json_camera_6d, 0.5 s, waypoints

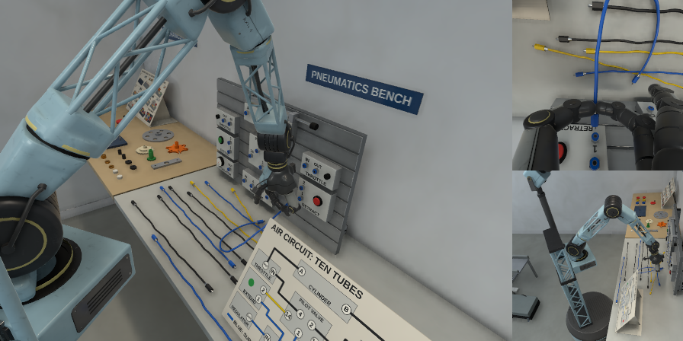R 84 126 1051, 12 79 60, -62 -41 66, 0, tips 0 -15 158, 30 95 176, 0 6 161, -30 95 176. Base. Camera 769, 5 -87 -49
{"arm": {"position": [0.084, 0.126, 1.051], "rotation": [-0.773, 0.453, -0.444, -0.623, -0.415, 0.663], "gripper": 0.000, "thumb": [0.000, -0.015, 0.158], "index": [0.030, 0.095, 0.176], "middle": [0.000, 0.006, 0.161], "ring": [-0.030, 0.095, 0.176]}, "base": [0.000, 0.000, 0.000]}

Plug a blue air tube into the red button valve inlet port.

{"arm": {"position": [0.086, 0.127, 1.055], "rotation": [-0.771, 0.457, -0.445, -0.626, -0.409, 0.664], "gripper": 0.000, "thumb": [0.000, 0.003, 0.147], "index": [0.030, 0.095, 0.176], "middle": [0.000, -0.022, 0.140], "ring": [-0.030, 0.095, 0.176]}, "base": [0.000, 0.000, 0.000]}
